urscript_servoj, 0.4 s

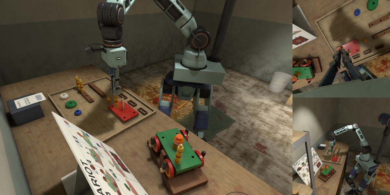R joints -88 -49 -108 99 -50 70 44, 384 -349 176, 0 -1 -100, -77 -64 1, 7. Torso joints 348. Base. Camera 935 -157 535, -82 -9 -56, -14 99 4
servoj([-1.5344, -0.8517, -1.8857, 1.7302, -0.8751, 1.2292, 0.7597])
rq_move(243)
set_torso([0.348])
set_base([0.000, 0.000, 0.0000])

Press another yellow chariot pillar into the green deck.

servoj([-1.7087, -0.8076, -1.8624, 1.7498, -0.8307, 1.2266, 1.0143])
rq_move(255)
set_torso([0.349])
